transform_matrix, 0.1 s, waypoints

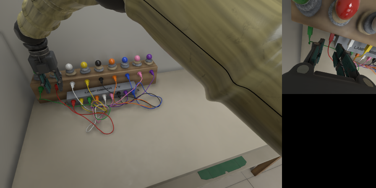R 988 -210 925, 0 0 -100, -50 -86 0, 36. Base. Camera 371 -55 1351, 48 -58 -66, -75 -66 4
matrix: 0.864 -0.503 -0.004 0.988 -0.503 -0.864 -0.003 -0.210 -0.002 0.005 -1.000 0.925; gripper: 0.036
base: 0.000 0.000 0.000

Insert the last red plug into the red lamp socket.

matrix: 0.866 -0.499 -0.002 0.927 -0.499 -0.866 -0.007 -0.173 0.002 0.007 -1.000 0.958; gripper: 0.059
